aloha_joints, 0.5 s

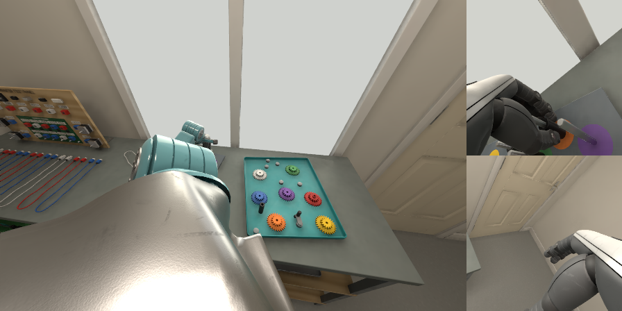R joints 120 26 -61 98 80 -114 66, 459 -111 506, 0 0 -100, 100 0 0, 96, tips 15 -12 123, 21 106 124, 4 106 125. L joints -26 29 65 100 29 -70 23, 162 713 48, 0 0 -100, -35 -94 0, 11, tips 14 -32 125, 24 -58 125, 6 -59 125. Torso joints 313. Base. Head 71 42. Camera 93 79 576, 24 71 -66, 95 -32 0
[-0.452, 0.497, 1.129, 1.740, 0.501, -1.230, 0.407, 0.11, 0.014, -0.032, 0.125, 0.024, -0.058, 0.125, 0.006, -0.059, 0.125, 2.101, 0.454, -1.068, 1.702, 1.397, -1.986, 1.158, 1.00, 0.015, -0.012, 0.123, 0.021, 0.106, 0.124, 0.004, 0.106, 0.125, 0.313, 0.000, 0.000, 0.000, 1.243, 0.727]

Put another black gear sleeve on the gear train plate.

[-0.451, 0.497, 1.128, 1.739, 0.500, -1.228, 0.407, 0.26, 0.014, -0.026, 0.125, 0.023, -0.066, 0.125, 0.006, -0.066, 0.125, 2.101, 0.454, -1.068, 1.702, 1.397, -1.986, 1.158, 1.00, 0.015, -0.012, 0.123, 0.021, 0.106, 0.124, 0.004, 0.106, 0.125, 0.313, 0.000, 0.000, 0.000, 1.242, 0.727]
